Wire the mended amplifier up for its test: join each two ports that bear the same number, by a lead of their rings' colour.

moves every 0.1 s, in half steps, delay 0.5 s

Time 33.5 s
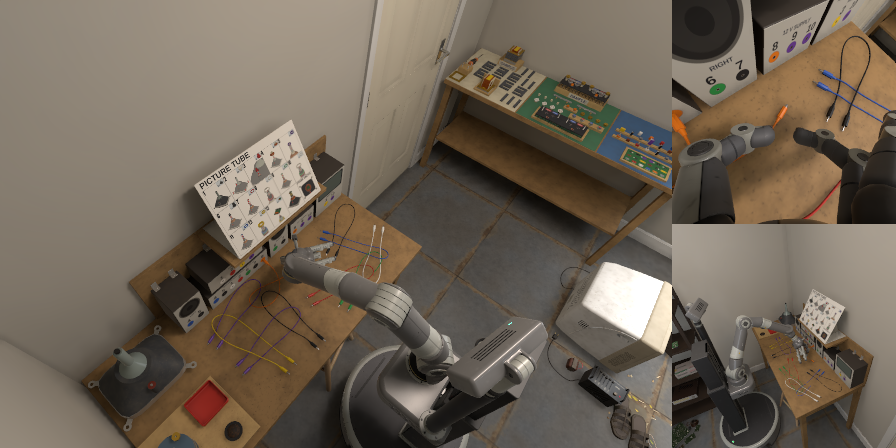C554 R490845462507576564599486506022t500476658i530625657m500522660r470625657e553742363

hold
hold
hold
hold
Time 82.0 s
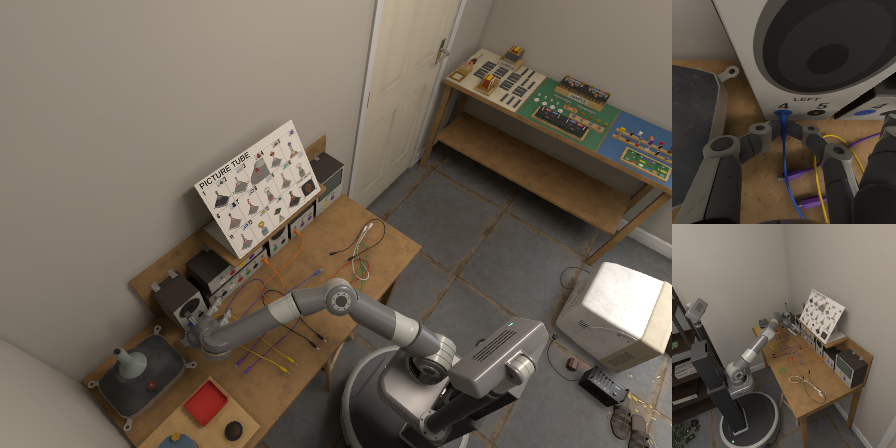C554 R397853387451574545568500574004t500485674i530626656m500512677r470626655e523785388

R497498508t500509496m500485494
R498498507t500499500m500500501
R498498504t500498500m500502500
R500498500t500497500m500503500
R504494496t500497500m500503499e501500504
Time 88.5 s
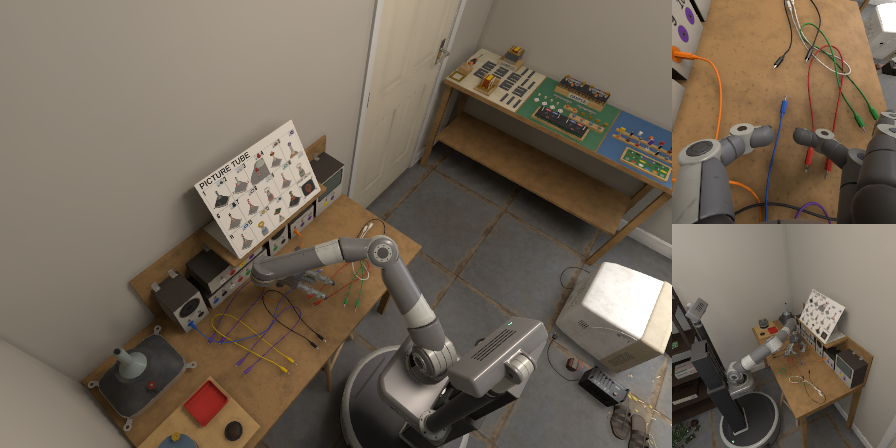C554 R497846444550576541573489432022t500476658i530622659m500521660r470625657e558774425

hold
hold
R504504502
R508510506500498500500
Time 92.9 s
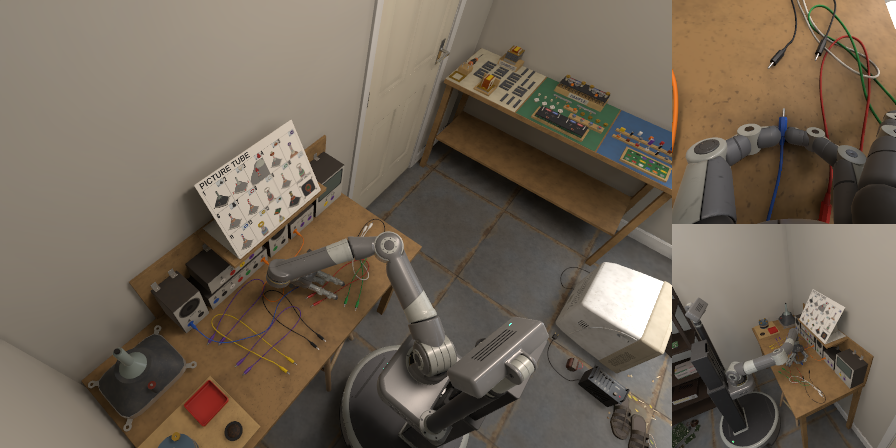C554 R506864452549576543575489435004t500484658i530625656m500511661r470628653e567791440

R500482500
R489458494499494499500e497460481
R475442485499486499500e489448470
R455448471499474499500
R438464462499464499500
R428478457500462497500
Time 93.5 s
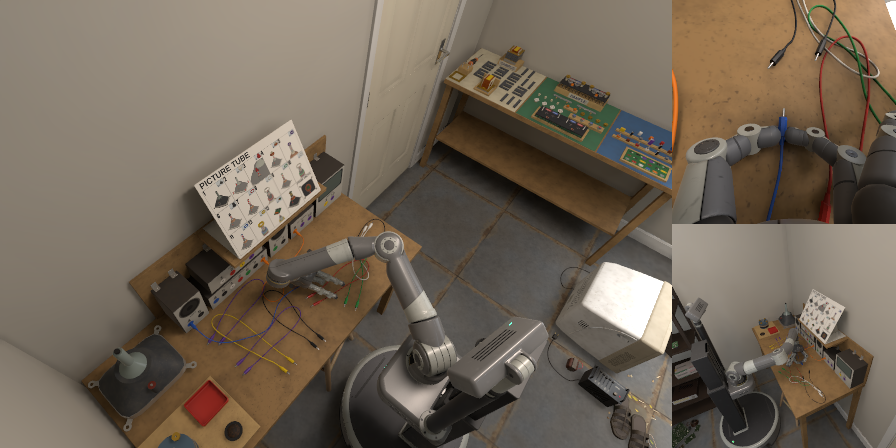C554 R506863452549576543575489435004t500484658i530625657m500511661r470626655e568791440

R427486456500460497500
R427492456497460497500
R427494456497460497500e463506480
R427496456500460497500e464510481
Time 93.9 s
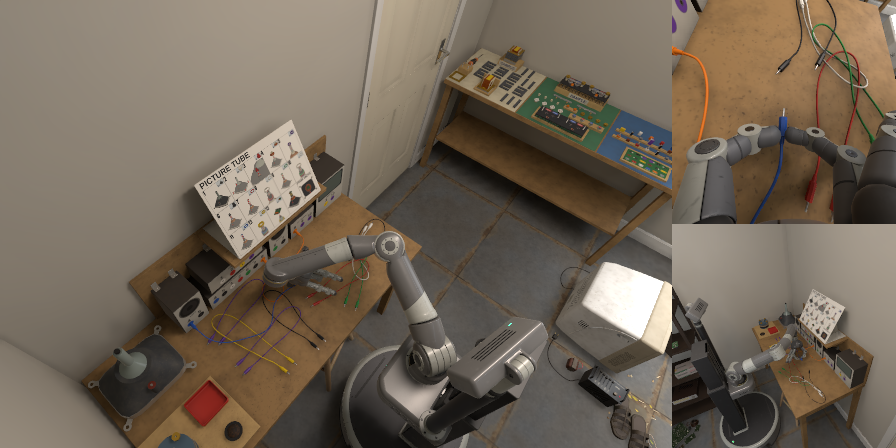C554 R501853449544576548582487444004t500484658i530625657m500511662r470626655e565782435

R427498456500460497500
R427496456500460497500
R428496457500460497500
R428498457499460499500
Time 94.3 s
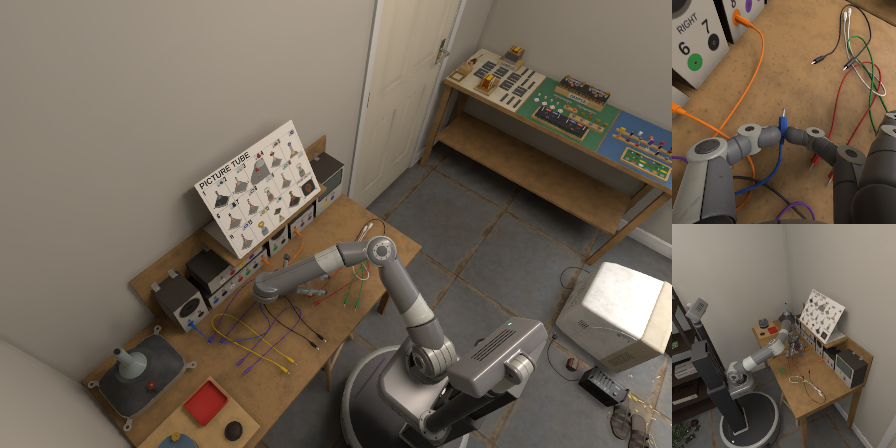C554 R486850440532575557593485468004t500484658i530625657m500511662r470626655e556780428

R427498456500460500500e474518486
R427500456501460499500e474520486
R428502457500460497500e475516485
R428500457501460499500e478508482
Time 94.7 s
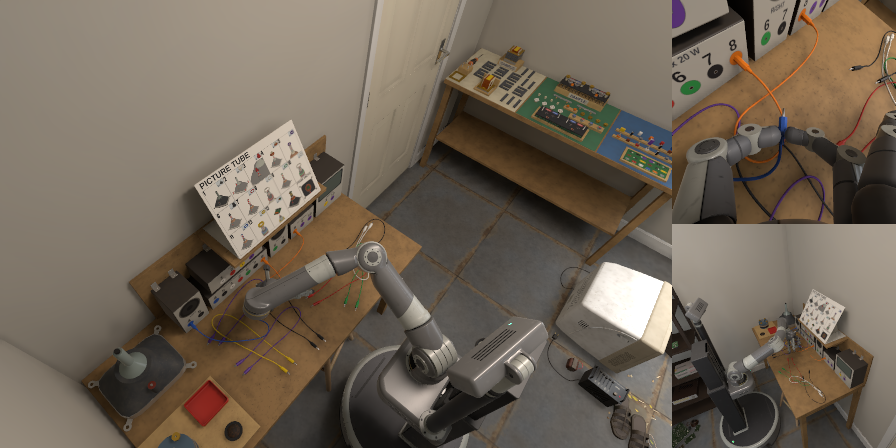C554 R468849429514575565598481501004t500484658i530625657m500511662r470626655e548781423

R428502457501460499500e481502479
R427506461501458499500
R428510466501460499500
R432518476501464499500
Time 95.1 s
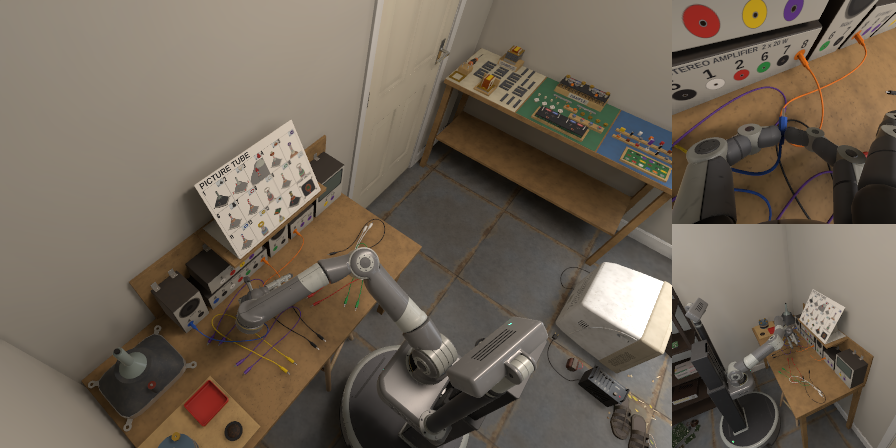C554 R451848419496575566593479530004t500484658i530625657m500511662r470626655e541784418

R438522486501470499500
R457522501501480501500e492516500
R478518509e499504501
R493508510e503500503
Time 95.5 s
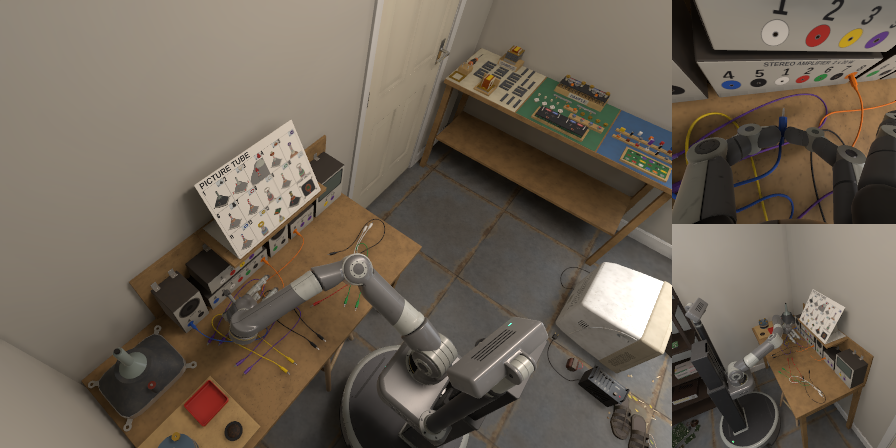C554 R437849411480574564581476553004t500484658i530625657m500511662r470626655e536786413

R498504504499498501500
hold
hold
hold
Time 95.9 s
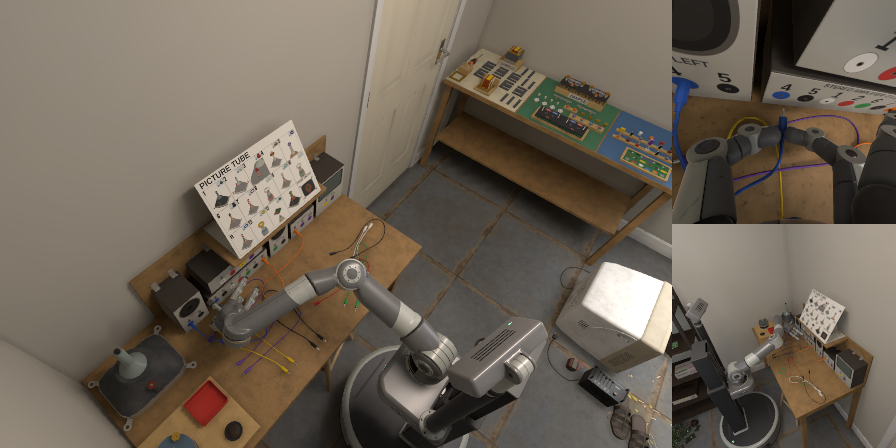C554 R421853406466574558564473572004t500484658i530625657m500511662r470626655e532791411

R496498504
R493498507
R493500507500498500500
R494500508
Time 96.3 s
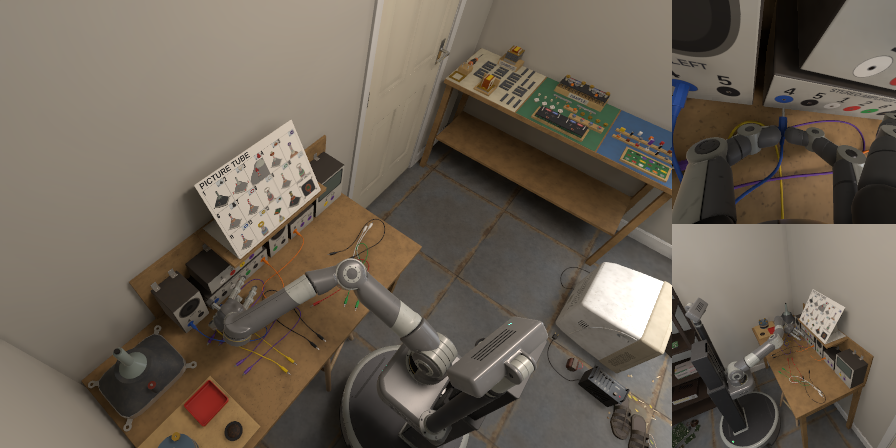C554 R420854407464574557563474573004t500484658i530625657m500511662r470626655e532791412

R494498508
R493500507
R493500504
R494500505
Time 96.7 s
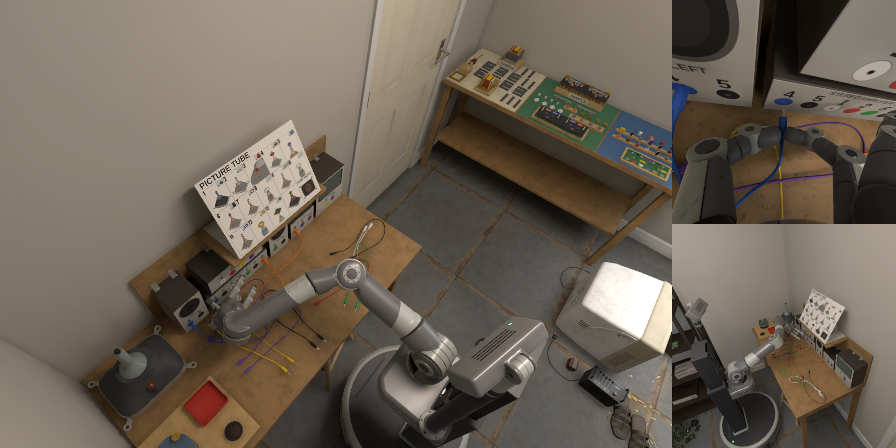C554 R419854408464574557563474573004t500484658i530625657m500511662r470626655e532791411

hold
hold
R495500507
R492500512
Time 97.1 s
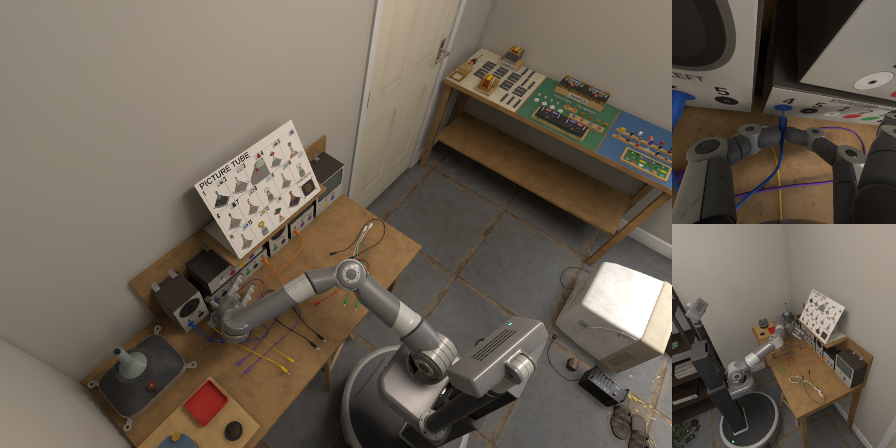C554 R418854409463574557563474574004t500484658i530625657m500511662r470626655e532792411

R491500514
R494500511500500500500
R494498511
R494500511500500500500
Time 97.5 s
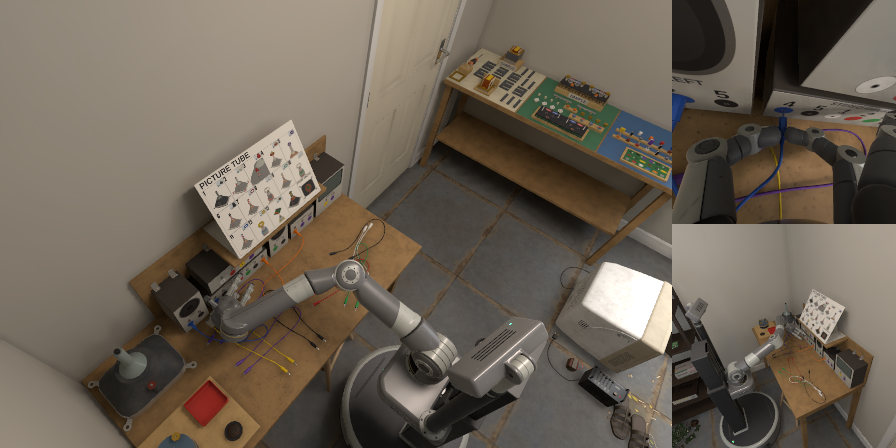C554 R417854410464574557563474574004t500484658i530625657m500511662r470626655e531792411

R495500510
hold
hold
R494500511
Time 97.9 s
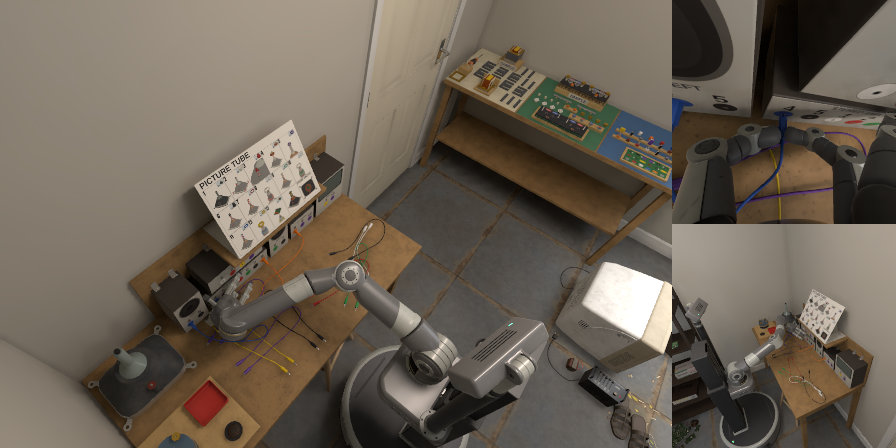C554 R416854411464574556562474574004t500484658i530625657m500511662r470626655e531793411

hold
R492498512
hold
R494500514i500503497
Ri500505494
hold
Ri500506494
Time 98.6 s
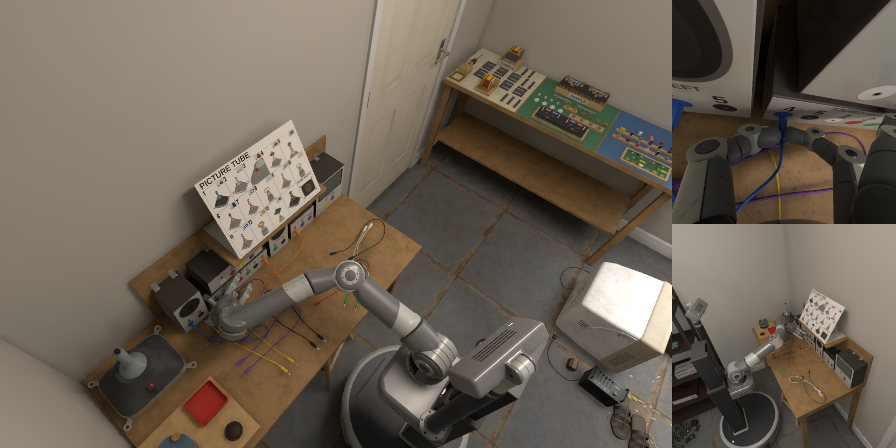C554 R416854411464574556562474574004t500484658i530625657m500511662r470626655e531793411

Ri500507493
R495498513i500506494
R494498514
R494498514i500494506
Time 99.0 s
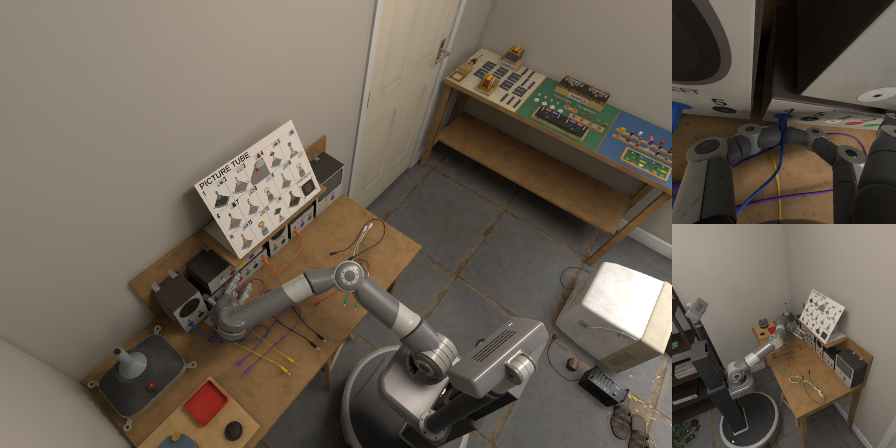C554 R415854411464574557563474574004t500484658i530626656m500511662r470626655e531793411

R492498515i500493507
Ri500492508
Ri500491509
Ri500491509
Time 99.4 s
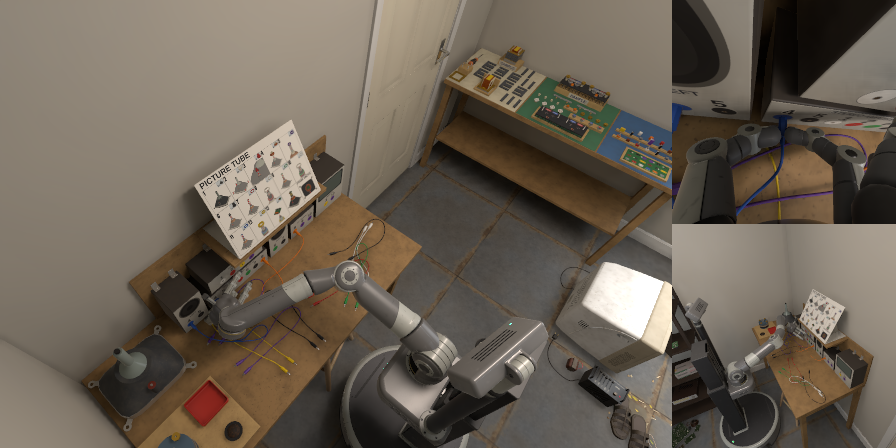C554 R415854411464574557563475574004t500484658i530631651m500511662r470626655e531793411

Ri500493507
Rt500518489i500501500m500471479
R495500510t500506497i500501500m500489494
R497500508t500499500m500501500
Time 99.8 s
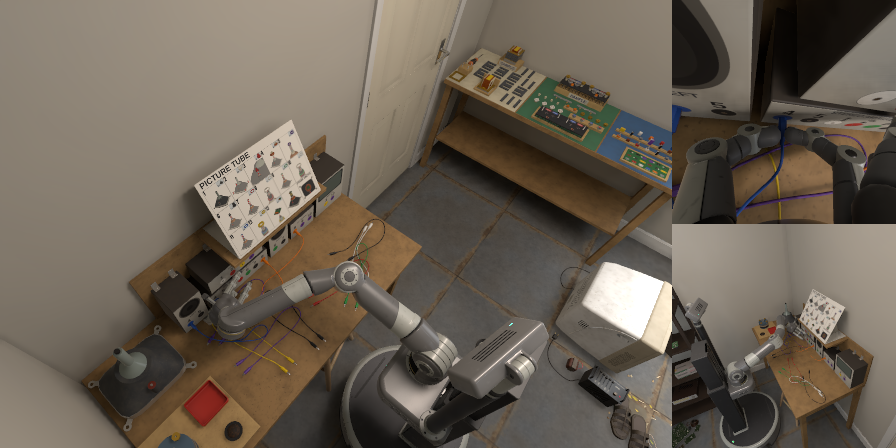C554 R415854412464574557563474573003t500484658i530630651m500511662r470626655e530793410

R498500504t500498500m500502500
R501500501t500496500m500504500
R504494496t500495500m500505500
R507486490t500491500i500498502m500511499r500499501
R517476477t500495500i500496504m500509499
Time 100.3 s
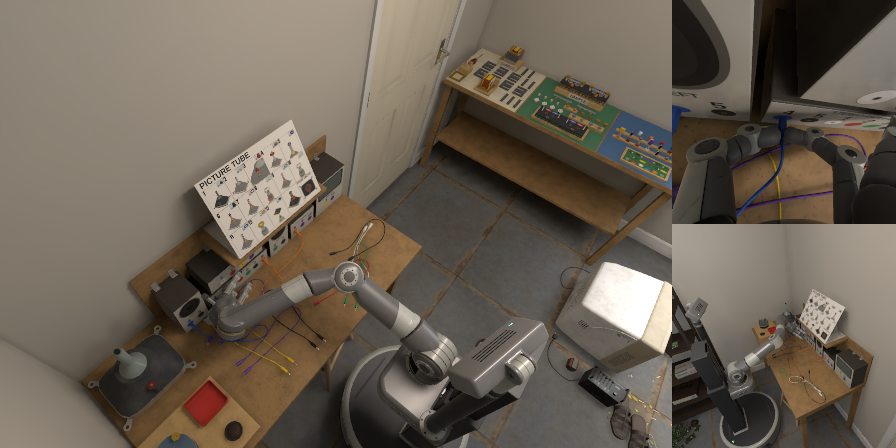C554 R415854411464574557563474573004t500484658i530630652m500511662r470626655e530793410

R524466467m500506499r500499501e511478500
R527460464
R525464469
R518472475t500501500
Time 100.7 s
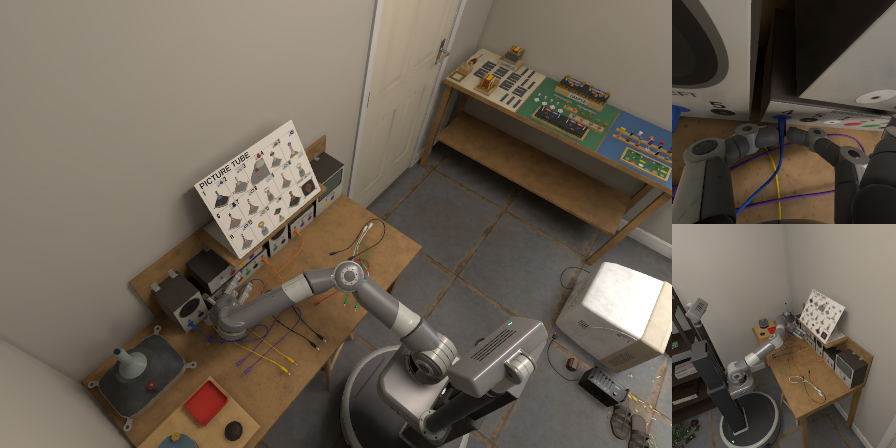C554 R415854411464574557563474573010t500480658i530629653m500514661r470626655e531792410

R512484484
R506492492
hold
hold
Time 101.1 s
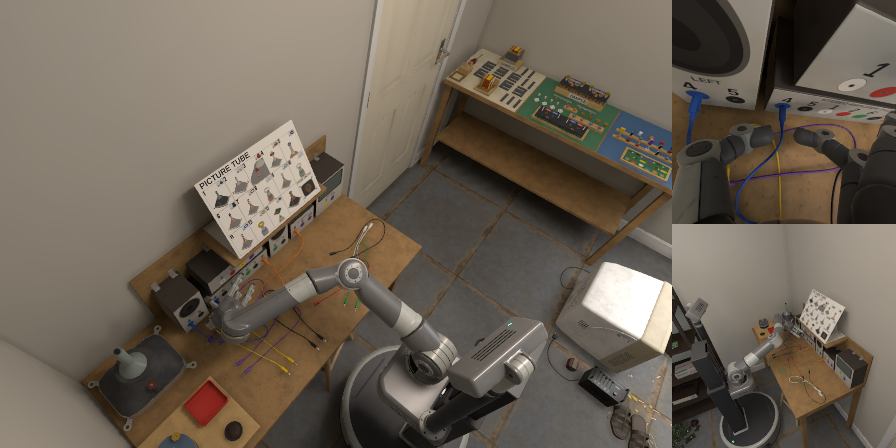C554 R420847405463574557562474574023t500475658i530626656m500522660r470625656e533787410

hold
R511494500500498500500t500501499i500499501m500498499r500499501
R528486504500496500500t500503499i500497503m500495498r500497503
R554482521499490501500t500501499i500499501m500498499r500499501
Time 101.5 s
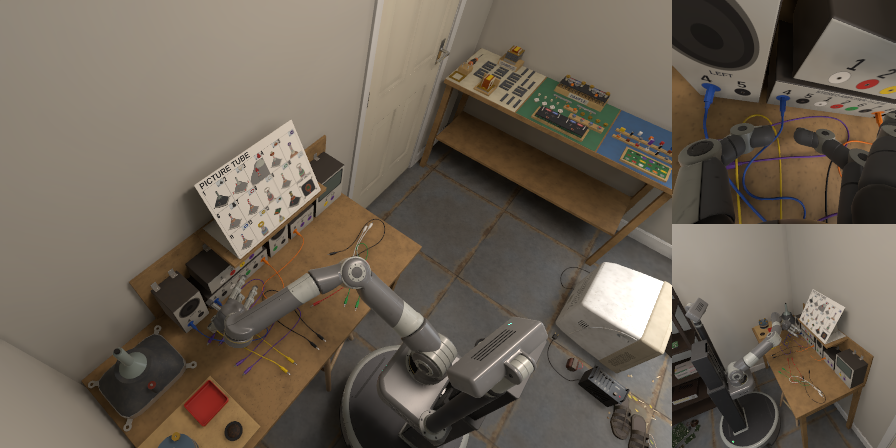C554 R423843401463574557562474574023t500476658i530625656m500522660r470625656e534783409

R578486540497482503500t500500501m500500501r500501500
R591492555496480501500i500501499e614466580
R591496561496480501500e625450559
R588500560496478501500e633440538
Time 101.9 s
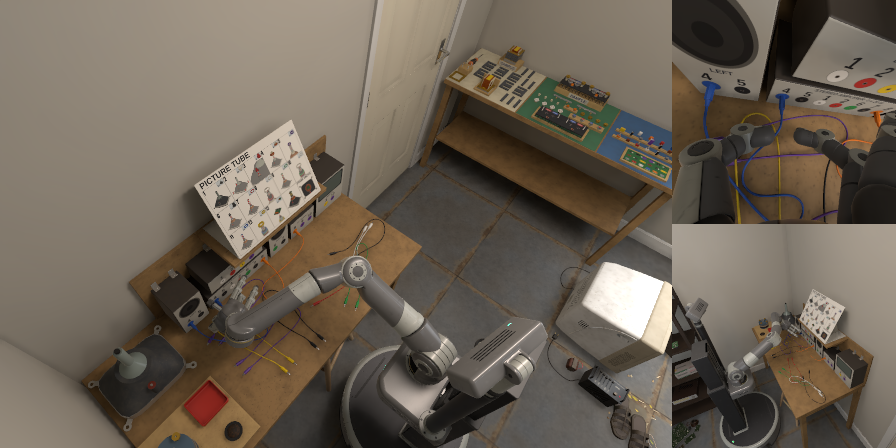C554 R425842401463574556562474574022t500476658i530625657m500521660r470625657e535783410

R591504563497478500500e636438521
R589504565497478500500i500502498e636440506
R588504563494480500500e632446493
R588504563494480500500e627450481
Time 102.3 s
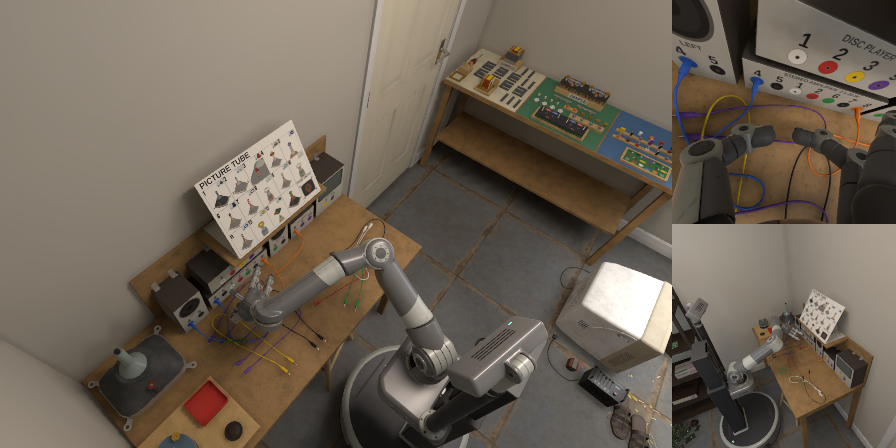C554 R441839410455574550552477582020t500477658i530624658m500520660r470625657e553777424

R588504566496480501500e619454470
R586504565496480501500e609460462
R588506566494478500500e605476466
R592504570497478500500e611514496
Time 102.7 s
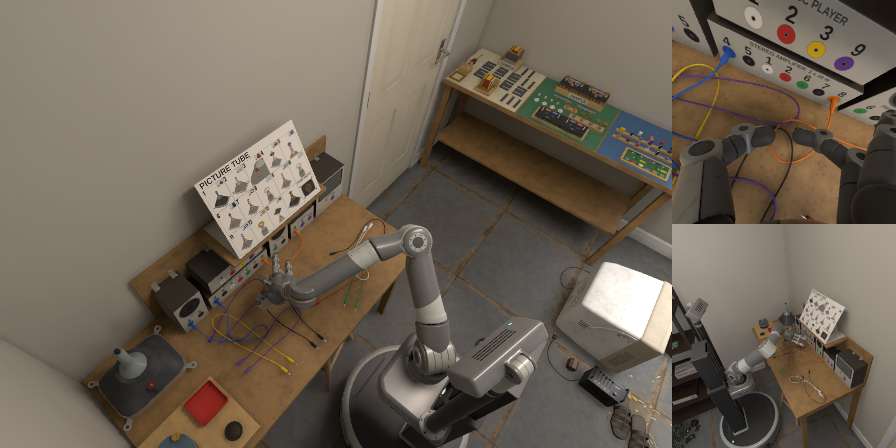C554 R458840422447574542539478589020t500477658i530623659m500520660r470625657e583763429

R593504572497478500500
R592506570494478500500
R589506568494478500500
R590506569496478501500e606606527
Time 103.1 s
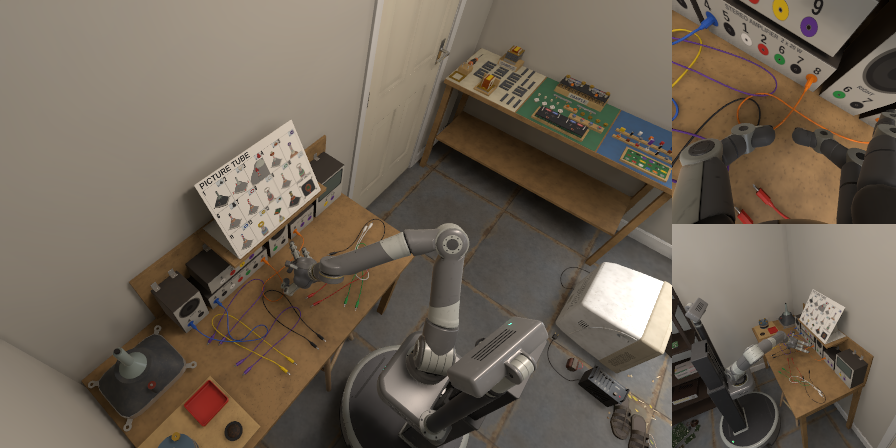C554 R480841438441575529523481595020t500477658i530623659m500520660r470625657e609753424

R595506571497478500500e594608520
R597508574496476498500
R592512570496476498500
R585518569496478498500
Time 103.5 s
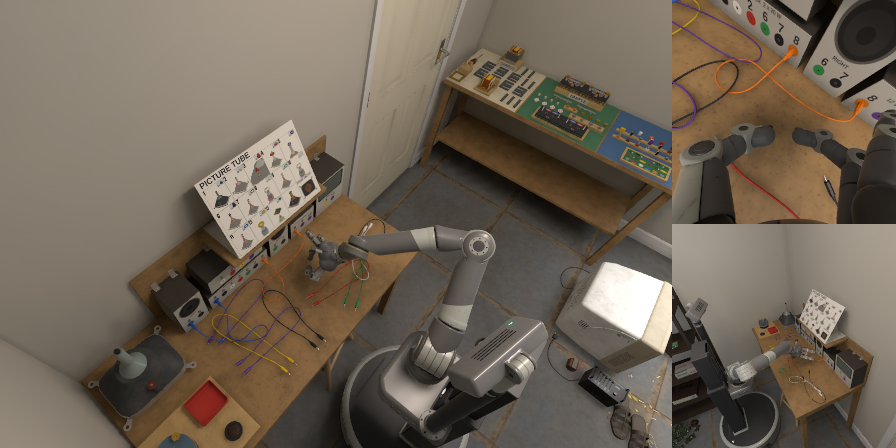C554 R500842453437576517507484598020t500477658i530623659m500520660r470625657e635762426

R567520555496482498500e520550507
R537524534497488497500e507538510
R512520516500494497500e495518510
R500510506e494502505
